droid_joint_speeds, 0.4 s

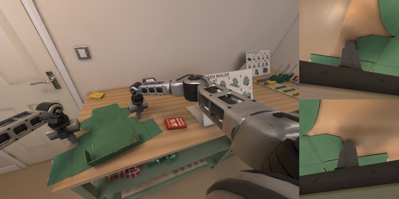R joints 82 28 -101 62 -89 74 -144, 555 -203 14, -1 0 -100, -2 -100 0, 0. L joints 75 22 -88 58 -99 80 -144, 562 157 13, -1 -1 -100, -1 -100 1, 0. Torso joints 454. Base. Head -29 35. Camera 118 -42 484, 71 -39 -58, -48 -88 0

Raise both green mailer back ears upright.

[0.00, -0.03, 0.00, -0.01, -0.01, 0.00, 0.03, 1.00, 0.00, -0.03, 0.00, -0.03, 0.00, 0.00, -0.02, 1.00, 0.000, 0.000, 0.000, 0.000, 0.00, 0.00]
